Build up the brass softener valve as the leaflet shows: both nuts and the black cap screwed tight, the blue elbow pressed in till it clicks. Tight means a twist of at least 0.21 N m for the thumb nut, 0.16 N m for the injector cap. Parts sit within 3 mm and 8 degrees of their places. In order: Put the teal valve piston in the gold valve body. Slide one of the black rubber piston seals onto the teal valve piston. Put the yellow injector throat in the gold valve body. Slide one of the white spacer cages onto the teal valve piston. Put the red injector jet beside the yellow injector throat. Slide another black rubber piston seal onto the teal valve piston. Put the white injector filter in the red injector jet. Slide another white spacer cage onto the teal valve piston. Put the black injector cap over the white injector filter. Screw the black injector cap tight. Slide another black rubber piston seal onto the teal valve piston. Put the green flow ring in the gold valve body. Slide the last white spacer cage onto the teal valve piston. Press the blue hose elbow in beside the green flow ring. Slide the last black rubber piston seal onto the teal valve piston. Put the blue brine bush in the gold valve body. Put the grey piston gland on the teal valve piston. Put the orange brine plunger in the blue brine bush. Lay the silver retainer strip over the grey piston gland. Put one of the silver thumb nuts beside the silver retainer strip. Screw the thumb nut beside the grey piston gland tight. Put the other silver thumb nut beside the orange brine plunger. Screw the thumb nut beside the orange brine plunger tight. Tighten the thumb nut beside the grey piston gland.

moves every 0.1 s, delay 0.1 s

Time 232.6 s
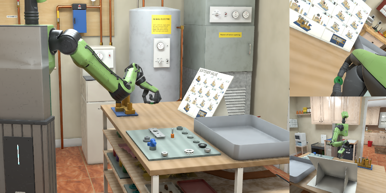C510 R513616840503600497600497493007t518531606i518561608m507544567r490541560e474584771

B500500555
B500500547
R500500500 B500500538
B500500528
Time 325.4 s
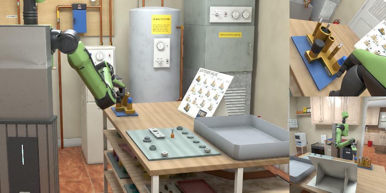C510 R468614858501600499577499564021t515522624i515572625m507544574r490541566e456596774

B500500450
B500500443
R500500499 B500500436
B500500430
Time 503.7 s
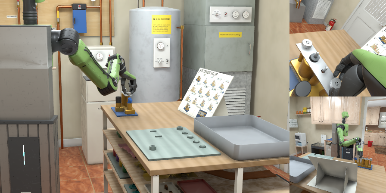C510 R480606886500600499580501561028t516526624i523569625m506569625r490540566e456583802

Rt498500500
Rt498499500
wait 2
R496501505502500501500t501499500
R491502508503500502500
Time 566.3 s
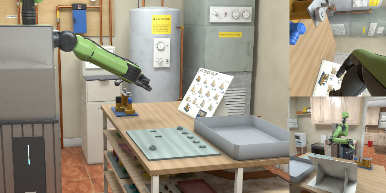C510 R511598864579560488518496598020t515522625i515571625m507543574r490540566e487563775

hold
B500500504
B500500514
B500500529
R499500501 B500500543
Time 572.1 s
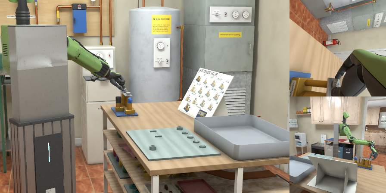C510 R470607920559576473546495589007t514530624i517562624m507544565r490542557e443565836

Rt504537480i507463479m500501498r500501499
R507501495t502535480i507461477
hold
R507501495499501499500t502534481i507462478r500501500
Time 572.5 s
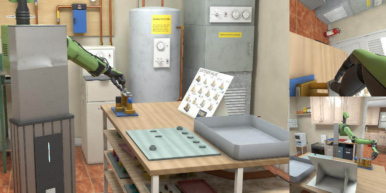C510 R469607921549581469558496581000t519539622i517561624m507545563r490542556e437563841

R508501495t499522489i504473487m500500503r500500502
R509501495t497500499i500494498m499500506r500498506
Rt495485502i498509501m499501508r500498507
Rt495483502i498511501m500500504
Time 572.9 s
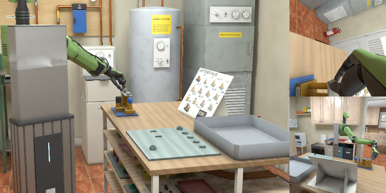C510 R470607920548581468559497581003t520536622i516563625m506544569r490541561e437563841

Rt493482502i498511501m500500502r500499505
R503500498t496489500i499507500m500500502
R498499500t500498500i500501500
R496499501500498499500t501503500i500498500m500500502
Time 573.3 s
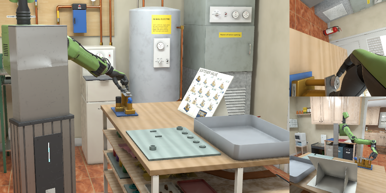C510 R473607919549581467559497580026t514518624i515574625m506545572r490540566e438563841

R497500501499496498500
R499500500498493496500m500499501
R500500499497490494500m500499501
R499500499496487493500
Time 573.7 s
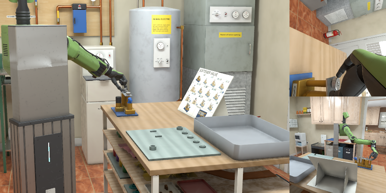C510 R472607919556577470551496586021t515522624i515572625m506544573r490540566e440564839

R498501499496486492500m500500501
R499501499496486492500
R500501499497486492500
R499501499498486492500
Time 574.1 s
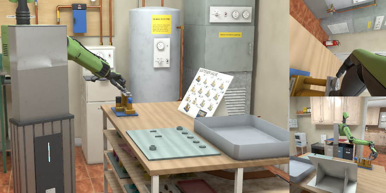C510 R472607919570568480531496595021t515522624i515572625m506544574r490540566e445564834

R498501498498485492500
R498501498498485492500
R498501498499485493500
R499501498500485493500
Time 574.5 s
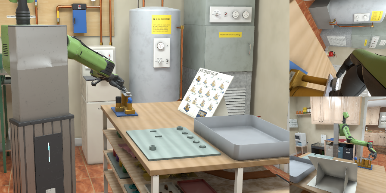C510 R471607919580560493512496599021t515522624i515572625m506544574r490540566e450563830

R499501498500485494500
R499501498500486495500
R499501499500489497500
R499501499500492498500
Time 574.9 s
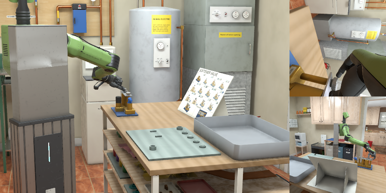C510 R471607919584553512488496599021t515522624i515572625m506544574r490540566e460554825

R499501500
R500501500500499500500
hold
hold
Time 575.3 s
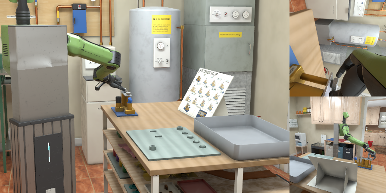C510 R471607919584552515485496599021t515522624i515572625m506544574r490540566e461552825

hold
Rt500504500i500495500
R501500500
Rt500504500i500494500
R500500499t500499500i500494500
Rt500499500i500494500
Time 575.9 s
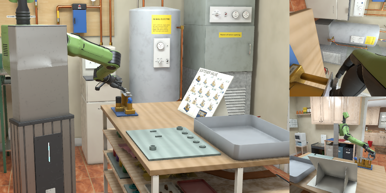C510 R471608919584552515485496599015t515525624i515567626m506544574r490540566e461552825

Rt500501500i500498500
R500500500t502518496i503482494m500500499r500501498
Rt503534487i506468484m500500497r500500497
Rt505543479i509459476r500500497
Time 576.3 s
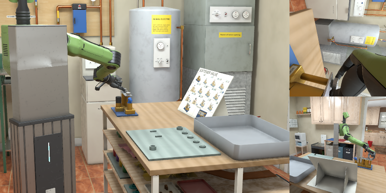C510 R471608919584552515485496599012t515526624i515564626m506544573r490540565e461552825

Rm500500497r500500497
R499500500500502500500t505542479i508459475m500500497r500500497
R500499503501511503500m500500497r500500497
R500499505501520507500i509458475m500500497r500500497
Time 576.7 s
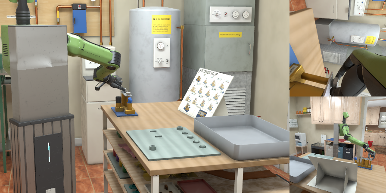C510 R472608919584553512488496599010t515528624i515564625m507544569r490540561e459556826

R501498504500525510500
R502497503502530514500t507543478i508460477m500500497r500501497
R504496503506537520500
R504496501507534519500t510544478i508462479m500500497
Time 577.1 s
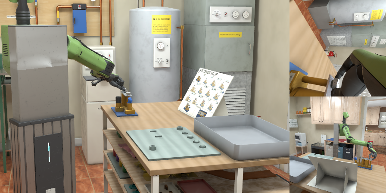C510 R472608920571568482529495596011t511526624i516561624m507544566r490541558e444565835

R502497499503519510500t512545478r500501499
hold
R504499496500502500500m500501498r500501499
Rt501534481i508463478m500501499r500501499
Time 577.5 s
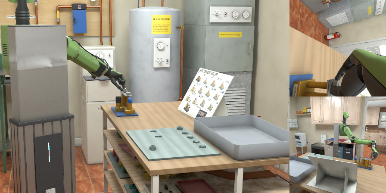C510 R470607921555578471551497586001t520536622i516560624m507544564r490542556e438564840

R507500495
Rt500531484i507466480m500500501r500501500
Rt497517494i503480492m500500502r500499504
Rt495496501i500502500m500499507r500499507
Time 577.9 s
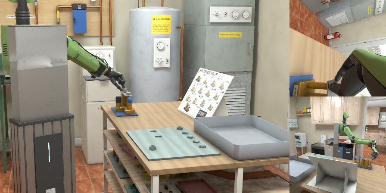C510 R470607921555578471551496586001t521536622i516560624m507545563r490543556e438564840

Rt495487502i499512501m500497508r500498509
Rt494485502i499513501m499499508r500498507
Rt494486501i499511501
R502500499t497494500i499504500m500501503
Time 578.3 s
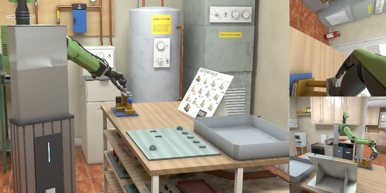C510 R472607919555578470552496585019t516523624i515571625m506543572r490540566e439563839

R498500501t499500500i500499500
R497499501500499500500t501503500
hold
hold
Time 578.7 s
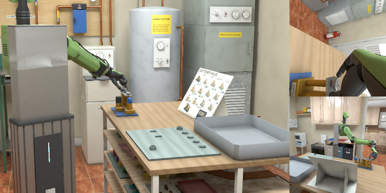C510 R472607919555578470552496586021t514521624i515572625m507543574r490540566e439564839

R501500499
hold
R501494499500501500500
R501483499500504500500
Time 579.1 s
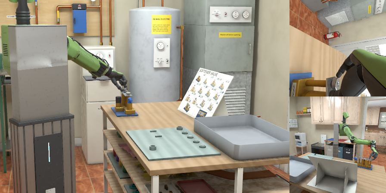C510 R472607919555578470552496585020t515522624i515572625m507543574r490540566e439563839

R501478499502507501500
R501482498505511502500
R501489496507514503500t500491500i500508500
R501491495508515504500t500483500i500517500
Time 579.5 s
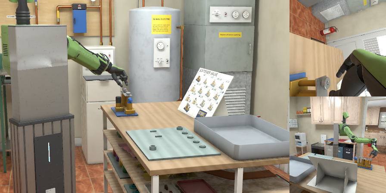C510 R472599918548581467564493576022t515521624i515573625m507543574r490540566e439560841

R501492495508516504500t500483500i500516500
R501492495508516504500
R501492495508516504500t500496500
R500491496508516503500
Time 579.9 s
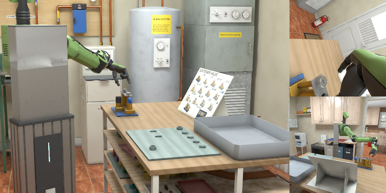C510 R472597917537587467579489561046t515505624i515589625m507543574r490540566e438558843

R500492496508516503500
R500492496508516503500
R500492495508516503500
R500492496508516503500
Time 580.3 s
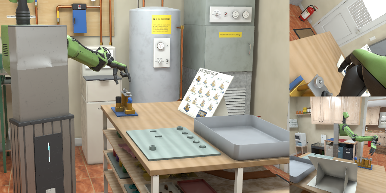C510 R472594915525593471591488539047t515504624i515589625m507543574r490540566e437556844

R500492496508516503500
R499492496508516502500
R499492496508516502500
R499492496507516503500
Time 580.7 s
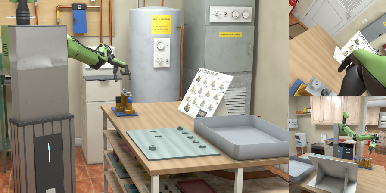C510 R471590914514597479599488511047t515504624i515589625m507543574r490540566e436553847

R498491497507516503500
R498491497507516502500
R498492497507516502500
R498492497507516502500
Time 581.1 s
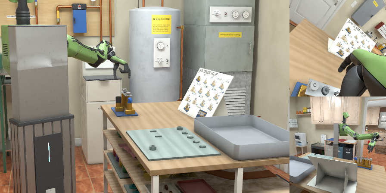C510 R470586913506599488599492487047t515504624i515589625m507543574r490540566e435550848

R498492497507516502500
R498492498507516502500
R497492498506514502500
R498494498505511501500
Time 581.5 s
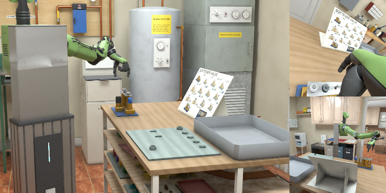C510 R469583913501600497593498464047t515504624i515589625m507543574r490540566e434547850

R499496499503507501500
R499498499
R499499499500501500500
hold
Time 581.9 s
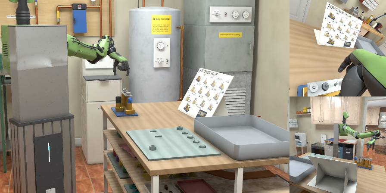C510 R469582912501600500591499458047t515504624i515589625m507543574r490540566e434546851

hold
R500500500
hold
hold
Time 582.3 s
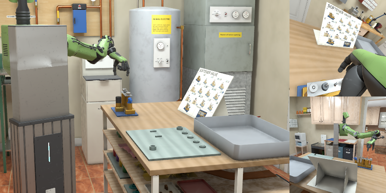C510 R469582912501600500591499458047t515504624i515589625m507543574r490540566e434546851

hold
hold
